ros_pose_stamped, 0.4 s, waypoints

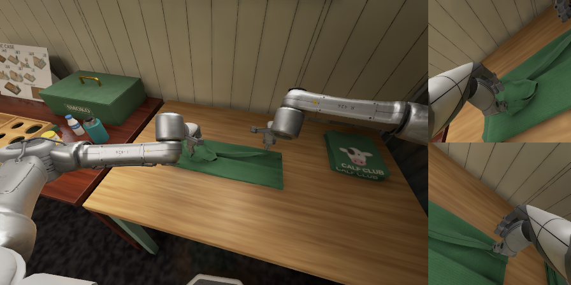R 650 -145 71, 3 0 -100, 99 -13 3, 21, tips 16 33 134, 25 69 136, 6 71 135, -11 69 131. L 599 146 71, 4 0 -100, -99 13 -4, 25, tips 15 -32 134, 25 -72 135, 6 -73 135, -11 -70 132. Base. Head 7 46. Camera 136 10 592, 69 8 -72, 12 -99 0
right_pose: {position: {x: 0.6499, y: -0.1455, z: 0.0706}, orientation: {x: 0.751, y: 0.661, z: 0.010, w: 0.009}}
right_gripper: {position: 0.0211}
right_thumb: {thumb_x: 0.0156, thumb_y: 0.0326, thumb_z: 0.1344}
right_index: {index_x: 0.0247, index_y: 0.0690, index_z: 0.1355}
right_middle: {middle_x: 0.0064, middle_y: 0.0708, middle_z: 0.1354}
right_ring: {ring_x: -0.0115, ring_y: 0.0694, ring_z: 0.1315}
left_pose: {position: {x: 0.5993, y: 0.1459, z: 0.0707}, orientation: {x: -0.660, y: 0.751, z: -0.013, w: 0.013}}
left_gripper: {position: 0.0249}
left_thumb: {thumb_x: 0.0155, thumb_y: -0.0315, thumb_z: 0.1336}
left_index: {index_x: 0.0246, index_y: -0.0718, index_z: 0.1352}
left_middle: {middle_x: 0.0064, middle_y: -0.0734, middle_z: 0.1350}
left_ring: {ring_x: -0.0114, ring_y: -0.0702, ring_z: 0.1317}
base: {forward: 0.0000, left: 0.0000, turn_left: 0.000}
head: {pan: 0.120, tilt: 0.799}

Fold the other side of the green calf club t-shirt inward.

right_pose: {position: {x: 0.6604, y: -0.1173, z: 0.0644}, orientation: {x: 0.751, y: 0.661, z: 0.006, w: 0.006}}
right_gripper: {position: 0.0080}
right_thumb: {thumb_x: 0.0169, thumb_y: 0.0388, thumb_z: 0.1344}
right_index: {index_x: 0.0248, index_y: 0.0609, index_z: 0.1355}
right_middle: {middle_x: 0.0064, middle_y: 0.0627, middle_z: 0.1355}
right_ring: {ring_x: -0.0115, ring_y: 0.0611, ring_z: 0.1315}
left_pose: {position: {x: 0.6086, y: 0.1416, z: 0.0638}, orientation: {x: -0.660, y: 0.751, z: -0.013, w: 0.013}}
left_gripper: {position: 0.0098}
left_thumb: {thumb_x: 0.0166, thumb_y: -0.0378, thumb_z: 0.1346}
left_index: {index_x: 0.0251, index_y: -0.0626, index_z: 0.1356}
left_middle: {middle_x: 0.0064, middle_y: -0.0642, middle_z: 0.1352}
left_ring: {ring_x: -0.0113, ring_y: -0.0603, ring_z: 0.1317}
base: {forward: 0.0002, left: 0.0002, turn_left: 0.000}
